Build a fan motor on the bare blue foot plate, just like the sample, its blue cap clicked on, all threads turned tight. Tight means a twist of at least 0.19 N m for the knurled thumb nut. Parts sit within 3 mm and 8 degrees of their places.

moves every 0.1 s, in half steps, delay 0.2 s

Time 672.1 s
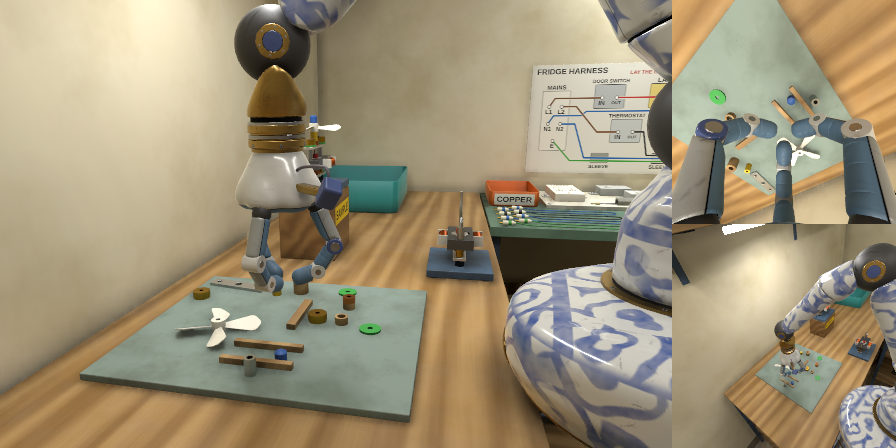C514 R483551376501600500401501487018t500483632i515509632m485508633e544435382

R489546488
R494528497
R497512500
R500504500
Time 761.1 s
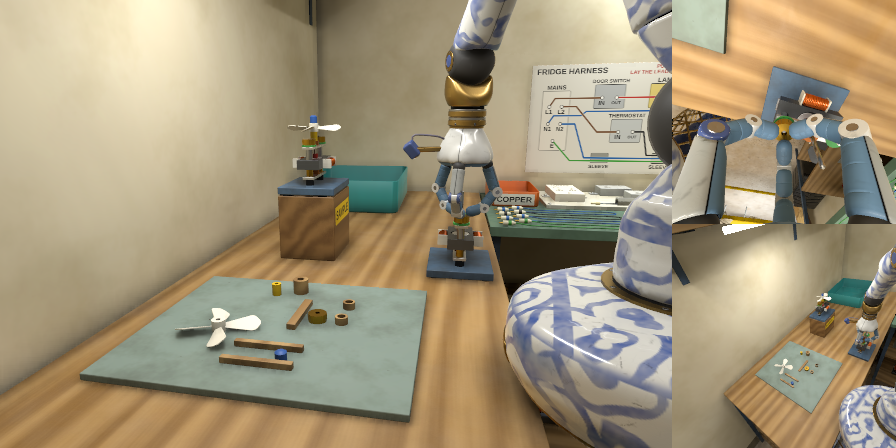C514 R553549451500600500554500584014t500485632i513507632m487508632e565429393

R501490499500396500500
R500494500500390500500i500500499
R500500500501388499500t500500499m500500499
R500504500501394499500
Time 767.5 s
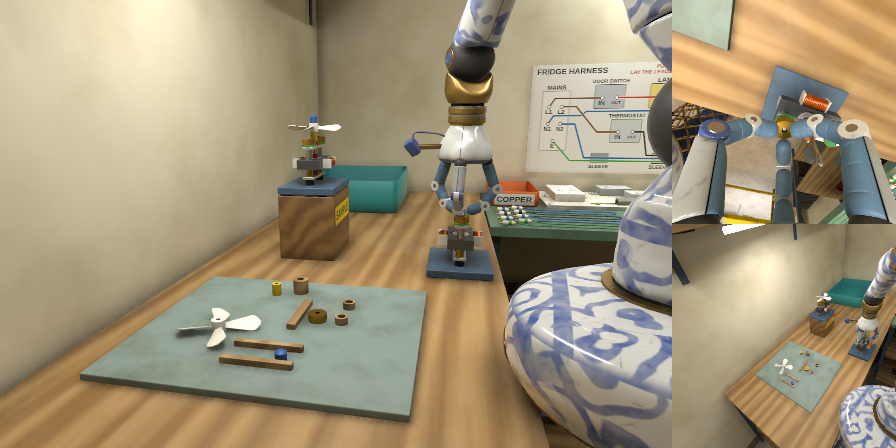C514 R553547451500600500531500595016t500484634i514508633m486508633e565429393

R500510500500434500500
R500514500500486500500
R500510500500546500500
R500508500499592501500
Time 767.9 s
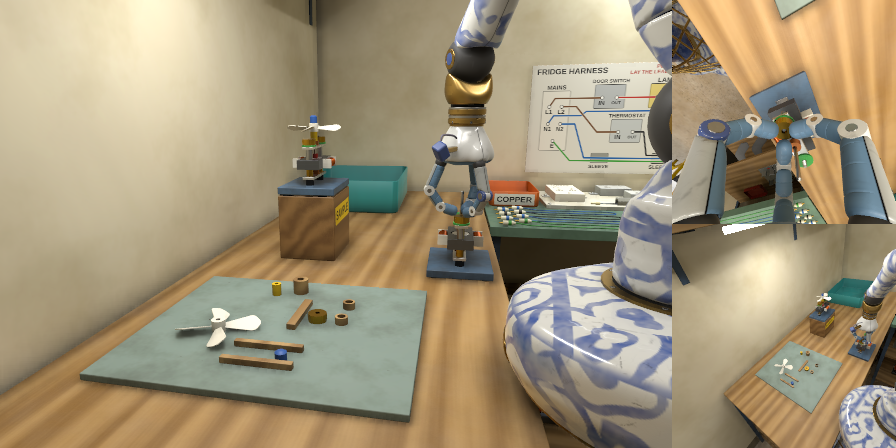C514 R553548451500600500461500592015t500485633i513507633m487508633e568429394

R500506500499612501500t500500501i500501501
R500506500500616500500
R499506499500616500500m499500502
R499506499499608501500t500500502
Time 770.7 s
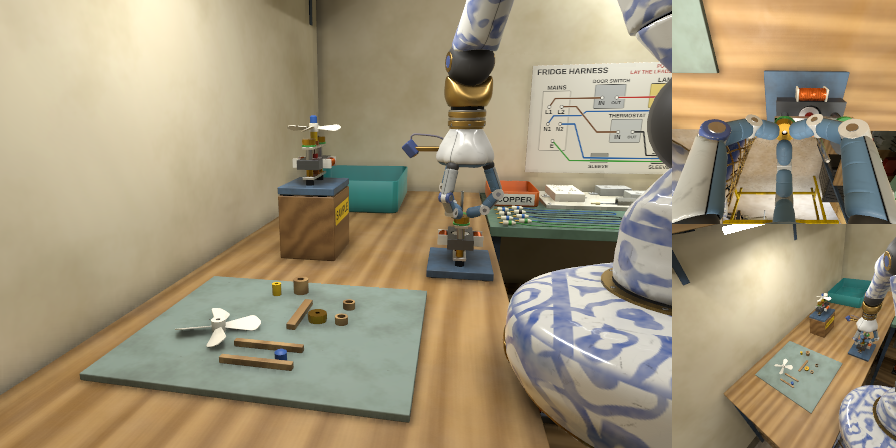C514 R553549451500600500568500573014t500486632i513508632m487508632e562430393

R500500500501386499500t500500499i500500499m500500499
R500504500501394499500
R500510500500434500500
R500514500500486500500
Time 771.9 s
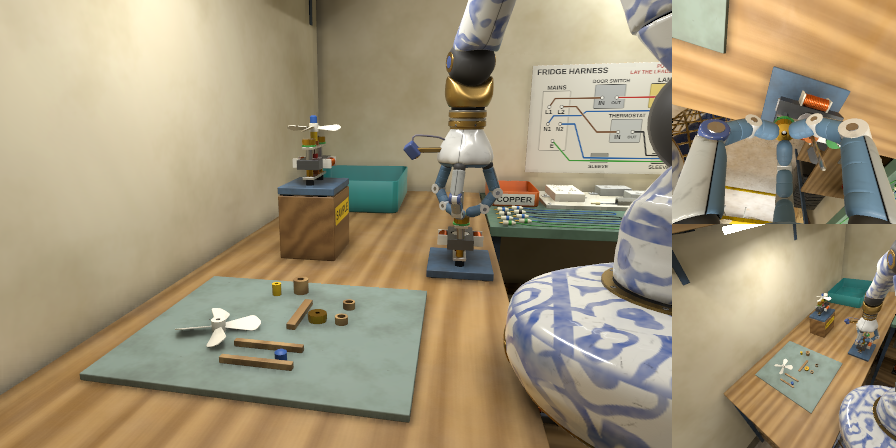C514 R553549451500600500554500584014t500485631i514507632m487508631e563430393

R501490499500396500500t500499502i500501502m499500502
R500496500500388500500t500501500i500499500m501500500
R500500500500388500500t500501499i500499499m501500499
R500504500500394500500
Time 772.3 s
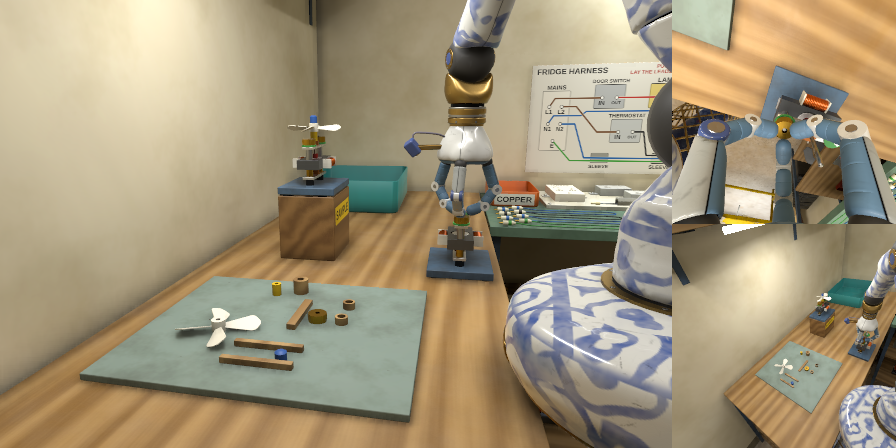C514 R553548451500600500530500595015t500484634i513509634m486507634e565429393

R500510500500434500500m500500499
R499514501500486500500
R500510500500546500500
R500508500500592500500
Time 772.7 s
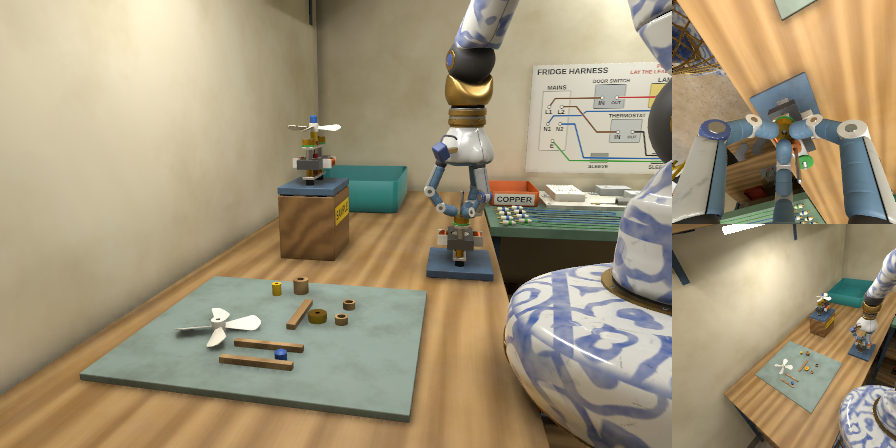C514 R553549451500600500461500592014t500485633i513508633m487507633e568429395

R500508500500610500500
R499508499499614501500t500498502i501502502m498500502
R499508499499616501500
R499508499499610499500i501503502
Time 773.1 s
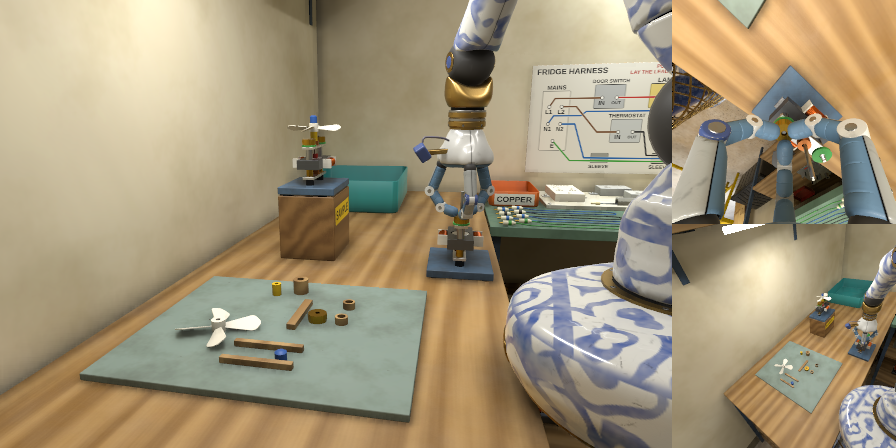C514 R553549451500600500503500600012t500486631i513506631m488508631e565429394

R499508499499570499500t500497503m497498503
R500508500500526500500i500504503
Ri500505503m496498503
Rt500497503m496498503
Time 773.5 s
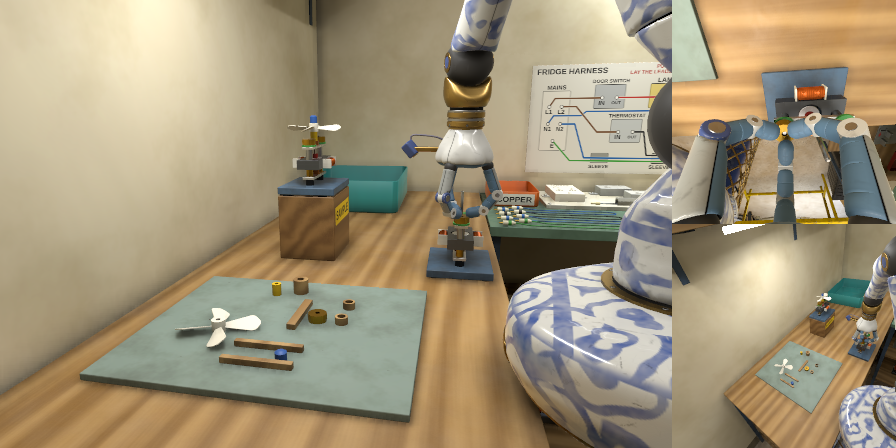C514 R553549451500600500575500566013t500486631i514505631m488509631e561430392

R499508499500494500500t500494503i504506503m493500503
R500500497500452500500t500488503i509509503m488502503
R500494497500408500500t500487503i511509503m486503503
R500494500500394500500t500492501i510507502m488504502
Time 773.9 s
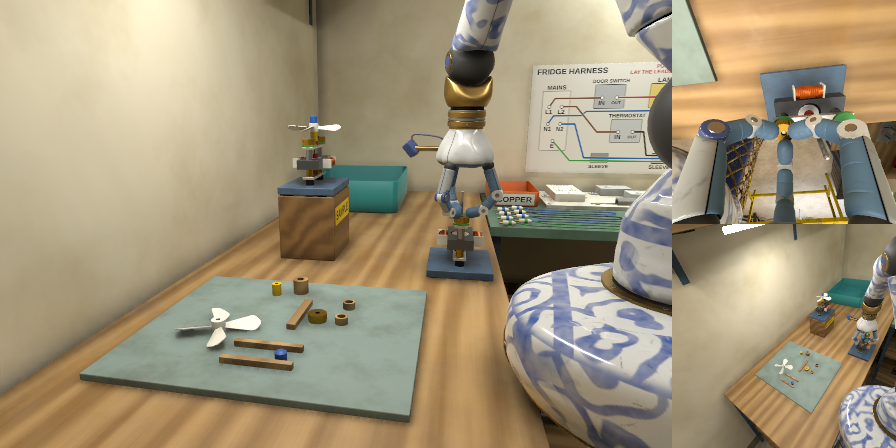C514 R553549452500600500576500565013t500485632i512507632m488508632e561430392

R500496500500396500500t500501499i502499499m498502500
R500500500501396499500t500504498i498496498m504501498
R501506501501402499500
R501512501500440500500
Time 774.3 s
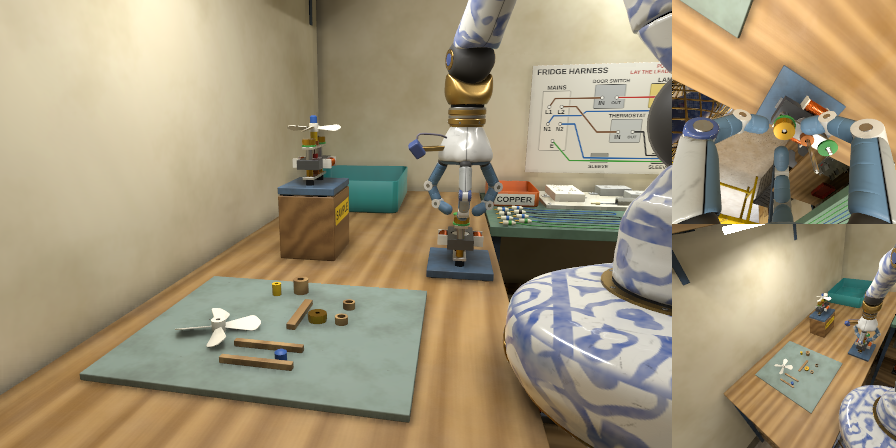C514 R553548451500600500520500598038t500473634i522516635m475511634e566429393

R500516500
R500512500
hold
Rm501500500
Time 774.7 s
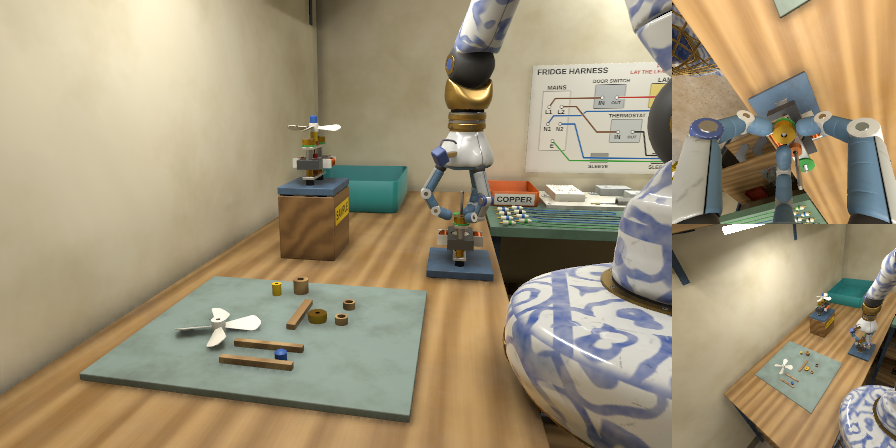C514 R553550451500600500464500593030t500477633i520512633m480512633e567429395

hold
Rt500501500i497498500m502499500
Rt500504500i496497500m504497500
Ri496497500m504497500
Rt500504500i495497500m504497500
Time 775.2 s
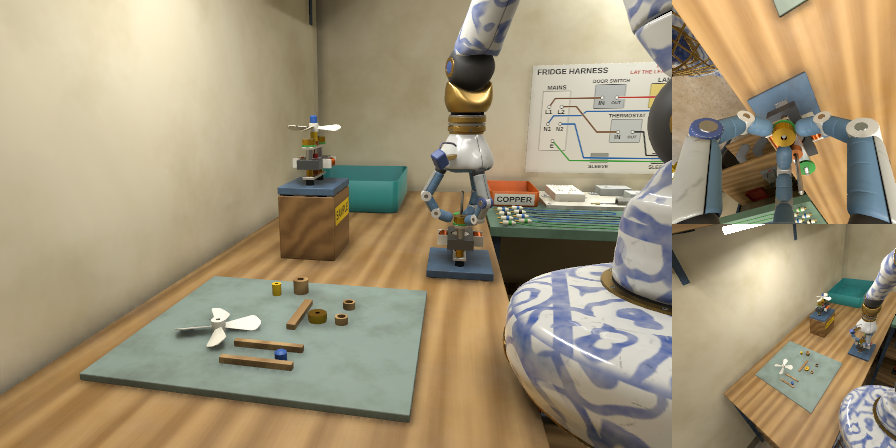C514 R553551451500600500465500594028t500478633i519511633m481511633e567430396

Rt500504500i495498500m500500499
Rt500502498i495498497m505498497
Rt500508494i487493490m514493490
Rt500511491i483490485m519489486
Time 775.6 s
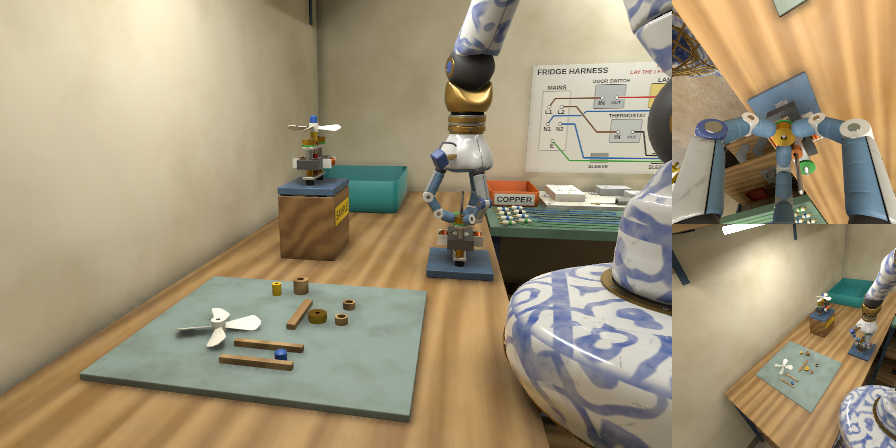C514 R553551451500600500465500594021t500482633i515509634m483510633e567430396

Rt500511493i484490487m517490488
hold
hold
R499498499500522500500
R499498499500544500500
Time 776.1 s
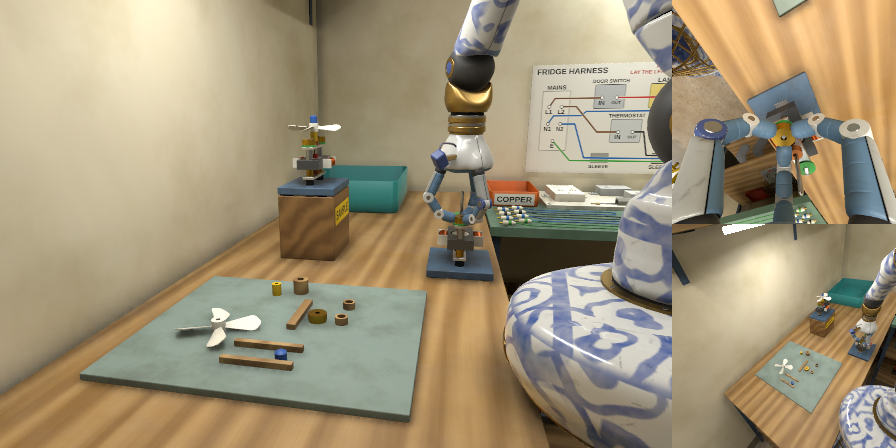C514 R553551451500600500465500594019t500483632i515509632m485509632e567430396

R499500499500550500500t500511492i482490486m517489487
R499500499500552500500t500513491i480489483m518487485
R499498499500552500500t500515489i478489480m519486482
R499498499500552500500i477488479m520485481
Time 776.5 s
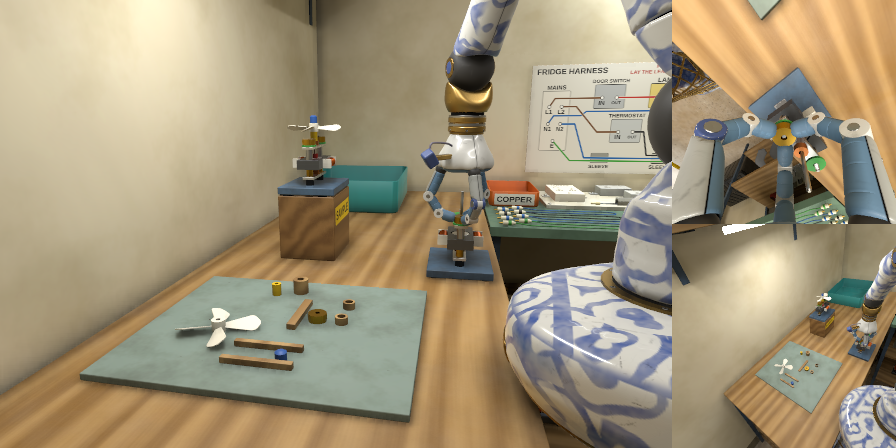C514 R554551451500600500489500599019t500482632i516508633m486510632e566430395

R499498499500554500500
R497498500500554500500i476489479
R496498498500554500500e482504492
R497498500500552500500
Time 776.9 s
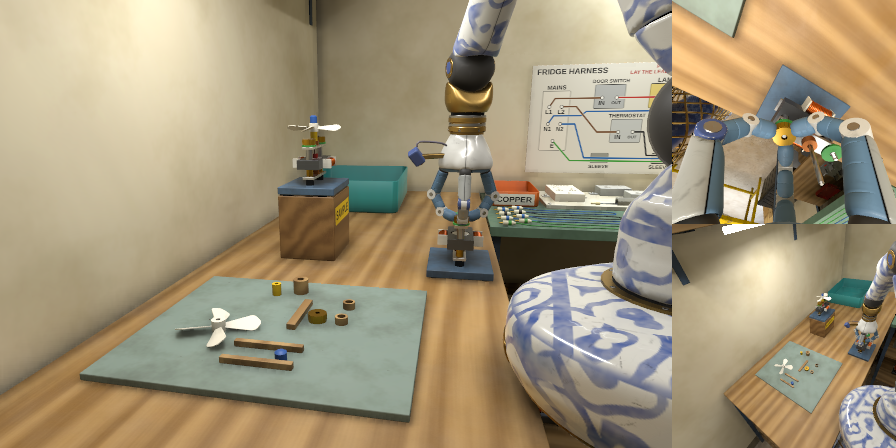C514 R554551451500600500528500596019t500482632i516507633m487510632e563430395

R497498500500552500500
R497498500500550500500t500516488m519484481
R497498500500532500500
Ri475490479m518483482
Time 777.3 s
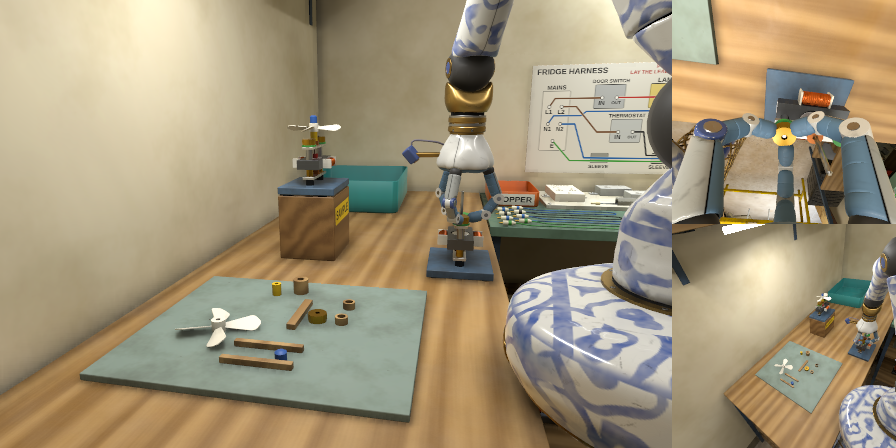C514 R554551451500600499563500578019t500482632i516507632m487510632e560431394

hold
hold
R500500500500500500500
hold
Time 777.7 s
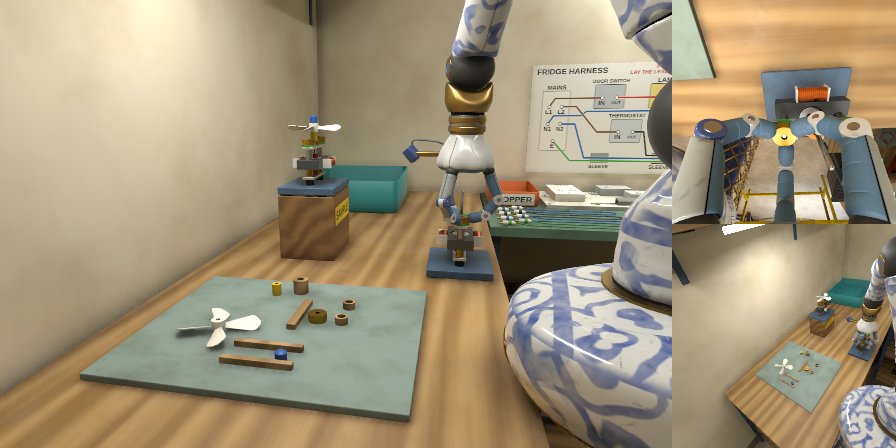C514 R554551451500600499573500569019t500482632i516507633m487511632e559431393

hold
Ri475491479m518482482
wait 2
Rt500508495i486495491m510491492
R500502500t500501500i499500500m501500500
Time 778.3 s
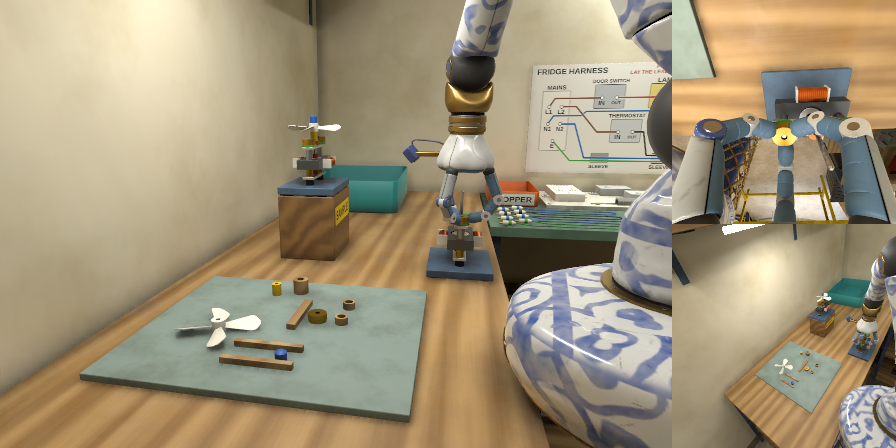C514 R554551451500600499572501569019t500482632i516507632m487510632e559431393

Rt500499500i501500500m500501500
R500500500t500498500i501501500m499501500
R500498500t500497500i501501500m498501500
R500496500t500497500i501501500m498501500
R500496500i501501500m498501500
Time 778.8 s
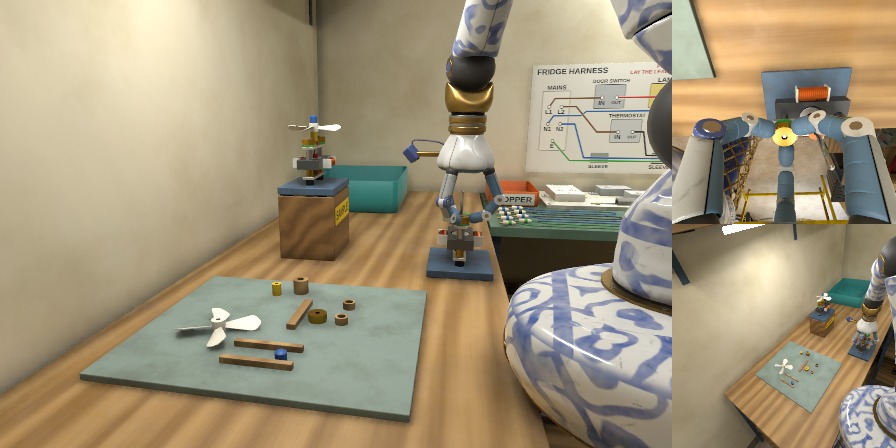C514 R554551451500600499572501569022t500481632i518507633m486511632e559431393

R500494500t500499500
R500484500i501501500m499500500
R500466500i500502500m498499500
R499430499
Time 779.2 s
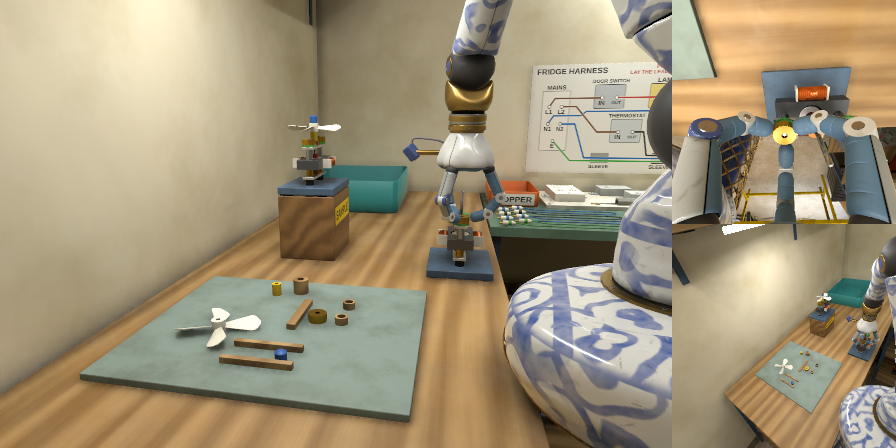C514 R554550451500600499573500569026t500478632i519508633m484512632e560431393

R490402493
R466404469m499499500
R437428447499498499500
R414472430499496499500
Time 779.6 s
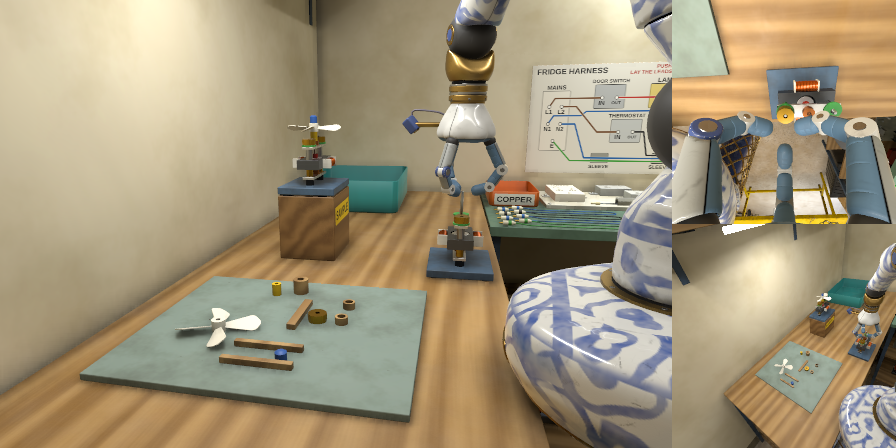C514 R553536451500600500572500569027t500478632i519510633m482512632e566426385

R400512421499494499500
R396532417
R397534415499496501500
R399534417499494501500
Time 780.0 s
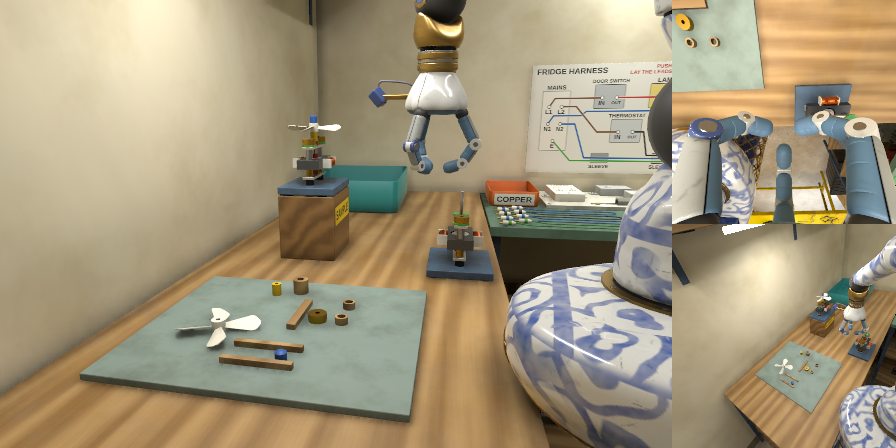C514 R535529437501600500571499571027t500478632i519510633m481511632e570424376

R396536417500494503500
R396540417500496503500
R401546420499496501500
R418564432499496501500
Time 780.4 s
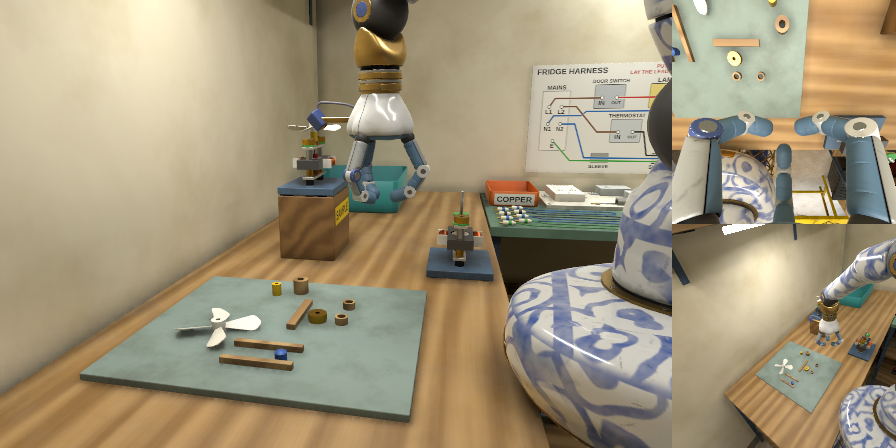C514 R513536419501600500568499573027t500478632i519510633m481511632e561426373

R437582449
R462584470
R482576487
R494554497
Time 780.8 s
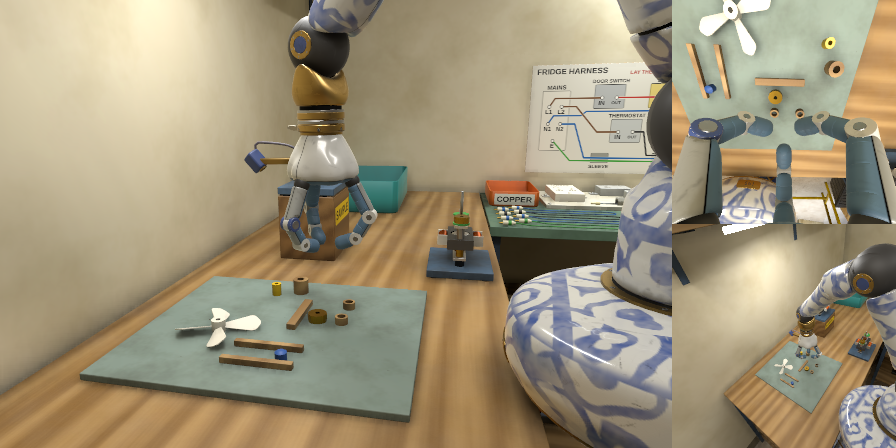C514 R495550404502600500566499575027t500478632i519510633m481511632e545433370

R500532500
R503514500
hold
hold
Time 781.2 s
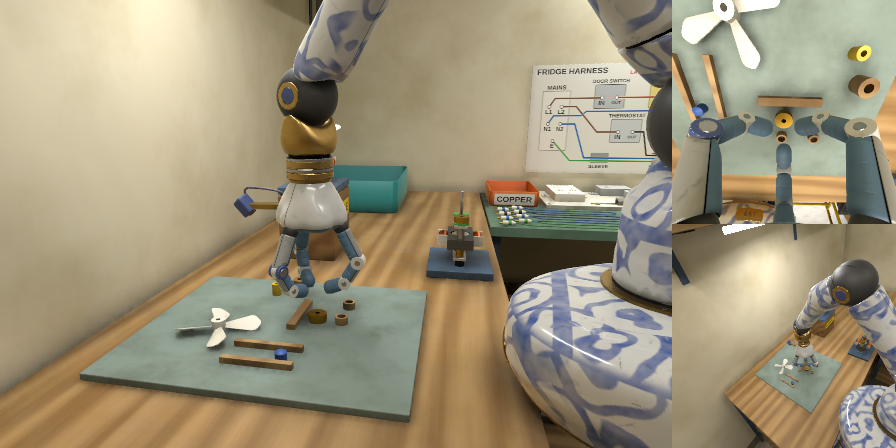C514 R493562402501600500566499575027t500478632i519510633m481511632e537438371

hold
hold
Rt500510506i492496502m507496502
Rt500508508
Rt500509506i492496502m507496502
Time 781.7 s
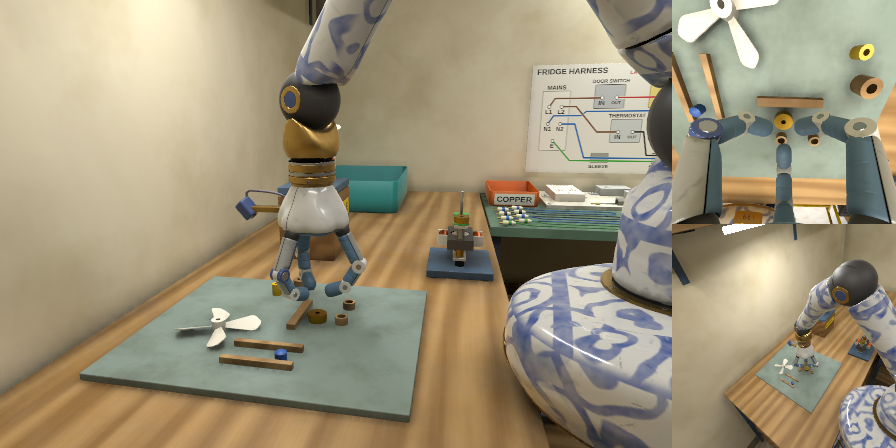C514 R493563402500600500566500575027t500478632i519510633m481511632e537439372

Rt500514500i492496501m508496501
Rt500514498i492496501m508496501
Rt500510499i492496501m508496501
Rt500504500i492495500m508495500
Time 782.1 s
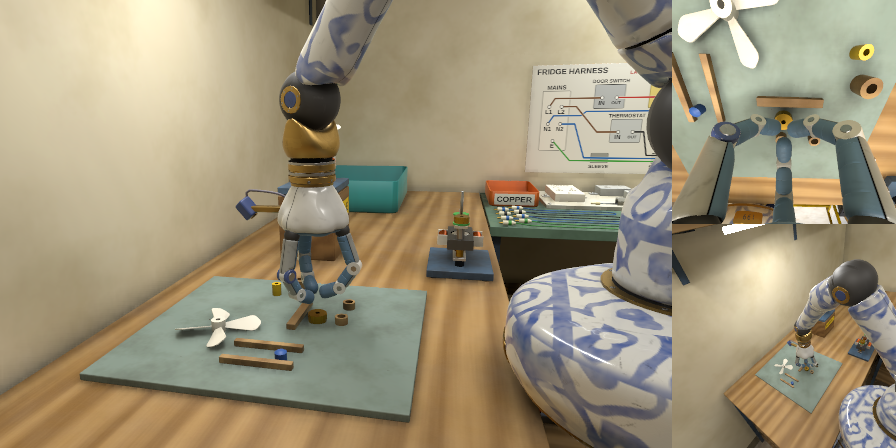C514 R493563402500600500566500575007t500490640i511506636m489506635e537439372

Rt500503500i493495500m507495500
Ri494496501m507495500
Rt500504499i496497501m505496501
Rt500503500i497498502m504498502
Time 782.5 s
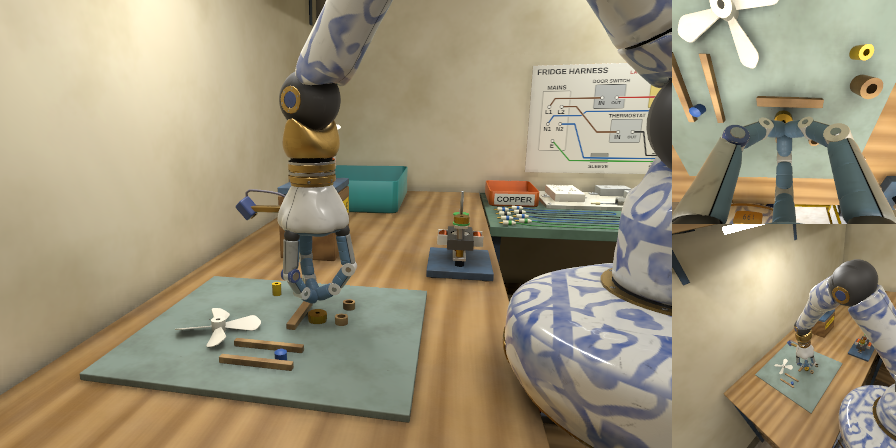C514 R493563402500600500566500575000t500494642i507504640m493504639e537439372

Rt500501501i499499502m502499502
R500500500500502500500t500499502i500500503m501500503
R501506499500522500500m500500503
R504510496500540500500
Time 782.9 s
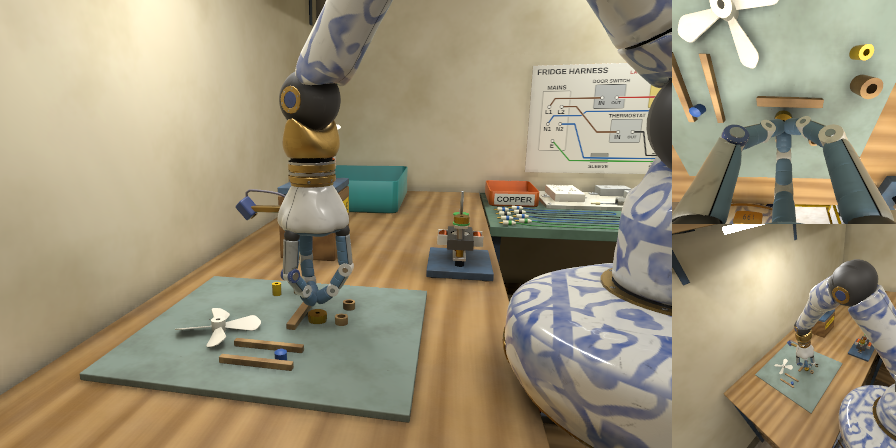C514 R493563402500600500566500575000t500493645i507504645m493504644e537439372

R504512496500530500500
R501512499
R501510501
R500508500
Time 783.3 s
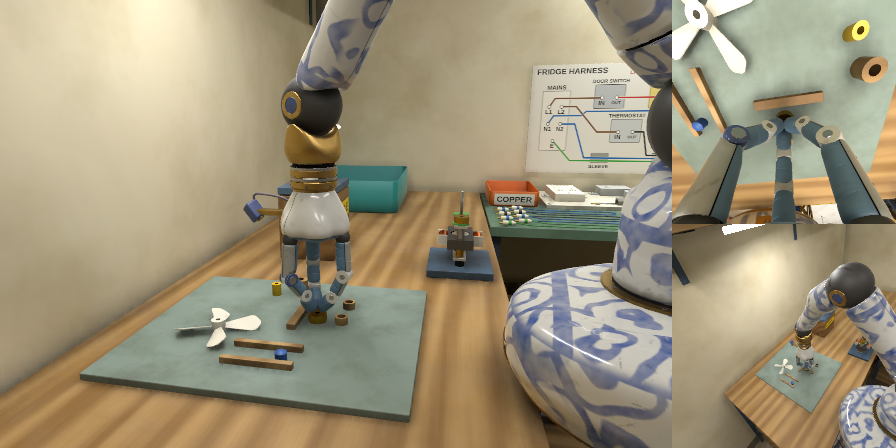C514 R494565402501600500580500560001t500491647i508504647m493504647e535439370

R500508497i498500500
R502508493i497501499m501501499
R503508483i496501499
R507508475i495501499
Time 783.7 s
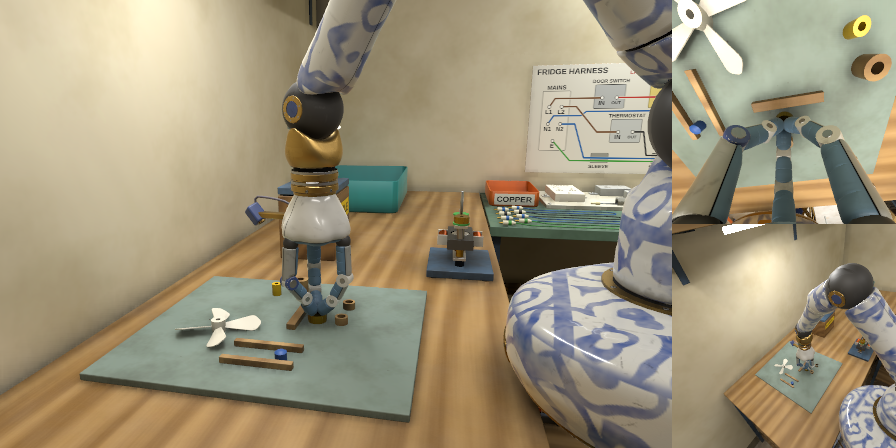C514 R494566402500600500580500560001t500491647i508504647m493504647e535440370

R508508473i495500499
R507508475i495499499m500499500
R505508479
R505506485i500498500
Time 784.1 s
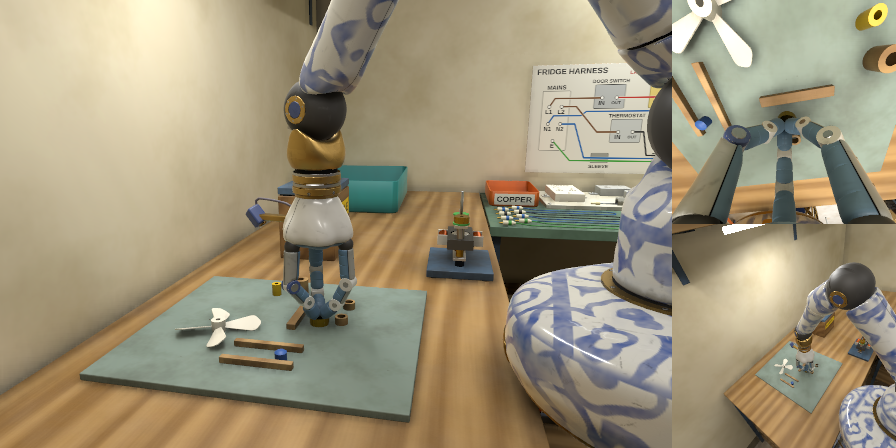C514 R495566398500600501580500560001t500492646i507505646m493505646e536439368

R505504490
R502500496i501498500
R500490497
R501480499
